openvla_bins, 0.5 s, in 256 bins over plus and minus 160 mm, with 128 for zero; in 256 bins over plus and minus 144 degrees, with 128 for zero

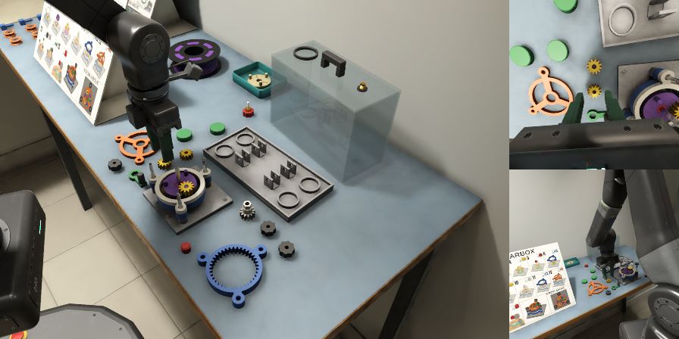R -181 -39 817, 1 74 67, 62 53 -58, 35. Base. Camera 567, -1 -73 -68

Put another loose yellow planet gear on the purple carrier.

128 135 135 128 128 128 82 128 128 128
